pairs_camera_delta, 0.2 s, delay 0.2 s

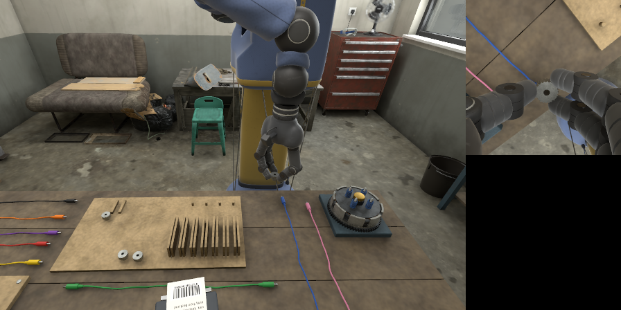R 122 51 681, -1 83 56, -72 -40 57, 11, tips 0 -18 176, 15 16 178, -15 16 178. Base. Camera 579, 1 -82 -57

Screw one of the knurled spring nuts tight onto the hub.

position x=+92 y=-2 z=-18 rotation rx=+0.4 ry=-36.3 rz=-24.9 grip=-11 thumb thumb_x=+0 thumb_y=+6 thumb_z=-2 index index_x=+0 index_y=-7 index_z=-2 middle middle_x=+0 middle_y=-5 middle_z=-2 | base forward=+0 left=+0 turn_left=+0.0
